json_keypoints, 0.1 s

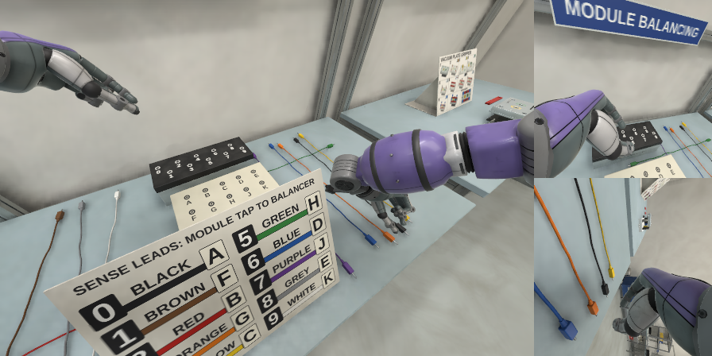R 403 -353 68, -63 -43 -64, 56 -83 0, 12, tips 15 28 124, 15 66 125, 6 44 74, -10 40 66. L 466 240 373, 32 -56 -77, -87 -49 0, 15, tips 15 -25 125, 15 -67 125, 6 -43 75, -10 -40 66. Base. Head 0 46. Camera 149 0 509, 70 0 -72, 0 -100 0
{"right": {"points": [479.2, -301.7, 145.6, 394.1, -339.7, 68.4, 412.1, -366.6, 68.5], "thumb": [14.8, 27.6, 124.3], "index": [14.9, 66.1, 125.2], "middle": [6.5, 43.7, 74.5], "ring": [-9.9, 40.4, 65.9]}, "left": {"points": [427.8, 307.5, 464.4, 450.4, 231.6, 372.6, 481.0, 249.0, 372.5], "thumb": [14.8, -25.1, 124.5], "index": [15.2, -67.5, 125.0], "middle": [6.5, -43.1, 74.7], "ring": [-9.9, -40.2, 66.2]}, "base": [0.0, 0.0, 0.000], "head": [0.001, 0.799]}

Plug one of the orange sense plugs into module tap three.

{"right": {"points": [480.0, -301.0, 126.1, 394.6, -338.6, 48.9, 412.6, -365.6, 49.0], "thumb": [14.8, 27.1, 124.1], "index": [14.7, 66.6, 125.3], "middle": [6.4, 43.5, 74.6], "ring": [-9.9, 40.4, 66.0]}, "left": {"points": [427.9, 307.5, 464.5, 450.7, 231.7, 372.6, 480.9, 248.9, 372.6], "thumb": [15.3, -25.7, 124.1], "index": [14.8, -67.1, 124.9], "middle": [6.4, -43.1, 74.8], "ring": [-9.9, -40.2, 66.3]}}
